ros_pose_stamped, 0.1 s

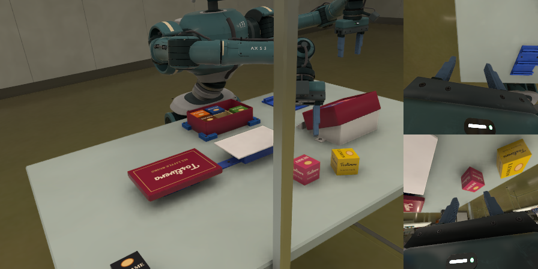R 628 -151 104, 47 -43 -77, 66 75 -1, 58. L 327 399 157, 0 0 -100, -20 -98 0, 66. Base. Camera 1178 -726 469, -80 44 -42, 51 85 -8
right_pose: {position: {x: 0.6280, y: -0.1505, z: 0.1035}, orientation: {x: 0.331, y: 0.881, z: -0.125, w: 0.314}}
right_gripper: {position: 0.0580}
left_pose: {position: {x: 0.3269, y: 0.3991, z: 0.1565}, orientation: {x: -0.995, y: 0.099, z: 0.000, w: 0.000}}
left_gripper: {position: 0.0662}
base: {forward: 0.0000, left: 0.0000, turn_left: 0.000}

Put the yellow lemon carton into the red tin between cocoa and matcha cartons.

right_pose: {position: {x: 0.6641, y: -0.1146, z: 0.0953}, orientation: {x: 0.299, y: 0.884, z: -0.119, w: 0.339}}
left_pose: {position: {x: 0.3269, y: 0.3993, z: 0.1564}, orientation: {x: -0.995, y: 0.099, z: 0.000, w: 0.000}}
base: {forward: -0.0001, left: 0.0000, turn_left: 0.000}
